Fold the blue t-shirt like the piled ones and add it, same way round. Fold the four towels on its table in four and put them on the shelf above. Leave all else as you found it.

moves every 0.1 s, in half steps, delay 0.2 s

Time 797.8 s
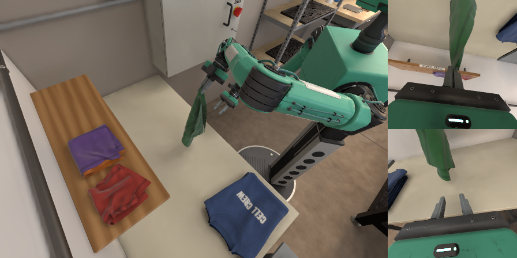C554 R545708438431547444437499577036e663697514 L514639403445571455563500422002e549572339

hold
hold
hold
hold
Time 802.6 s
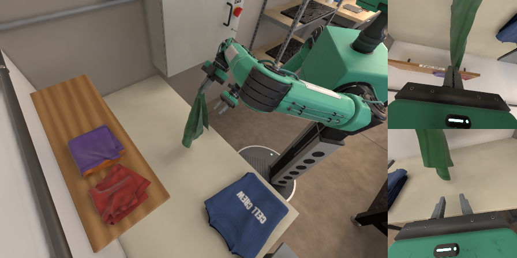C554 R545708438431547444437499577036e663697514 L514639403445571455563500422002e549572339

hold
hold
hold
hold
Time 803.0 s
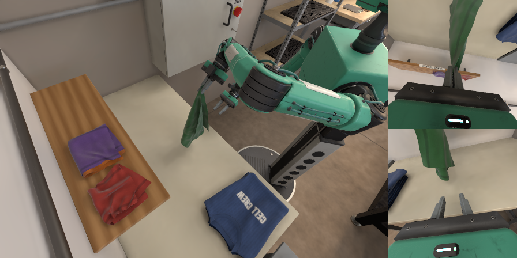C554 R545708438431547444437499577036e663697514 L514639403445571455563500422002e549572339

hold
hold
hold
hold
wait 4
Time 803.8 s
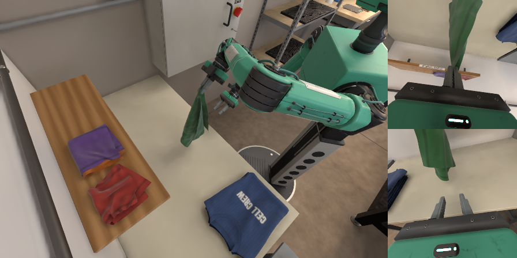C554 R545708438431547444437499577036e663697514 L514639403445571455563500422002e549572339

hold
hold
hold
hold
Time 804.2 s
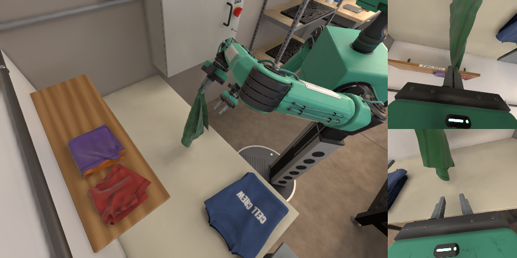C554 R545708438431547444437499577036e663697514 L514639403445571455563500422002e549572339

hold
hold
hold
hold
